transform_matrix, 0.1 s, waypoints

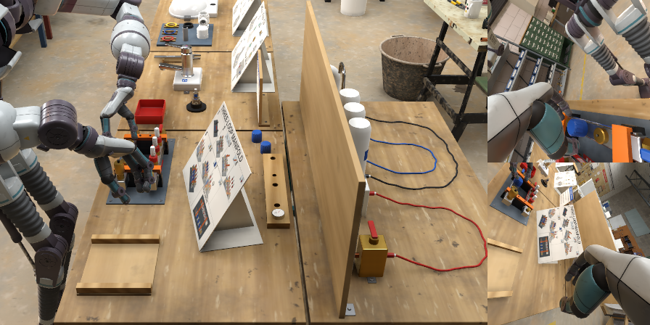R 490 -582 336, 37 -30 -88, 57 82 -3, 36, tips 21 30 153, 30 86 155, 5 87 155. L 360 -1 124, 35 -34 -87, 71 71 0, 53, tips 21 -22 153, 30 -95 154, 5 -94 155. Base. Camera 731 -1712 1185, 2 83 -56, 100 -2 1
right matrix: -0.727 0.575 0.375 0.490 0.493 0.818 -0.296 -0.582 -0.477 -0.031 -0.878 0.336; gripper: 0.036; thumb: 0.021 0.030 0.153; index: 0.030 0.086 0.155; middle: 0.005 0.087 0.155
left matrix: -0.615 0.707 0.349 0.360 0.618 0.707 -0.344 -0.001 -0.490 0.004 -0.872 0.124; gripper: 0.053; thumb: 0.021 -0.022 0.153; index: 0.030 -0.095 0.154; middle: 0.005 -0.094 0.155
base: 0.000 0.000 0.000

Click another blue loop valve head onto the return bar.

right matrix: -0.727 0.575 0.375 0.490 0.493 0.818 -0.297 -0.582 -0.477 -0.031 -0.878 0.336; middle: 0.005 0.086 0.155
left matrix: -0.620 0.702 0.351 0.368 0.616 0.713 -0.335 0.004 -0.486 0.009 -0.874 0.138; gripper: 0.054; thumb: 0.021 -0.020 0.153; middle: 0.005 -0.095 0.155
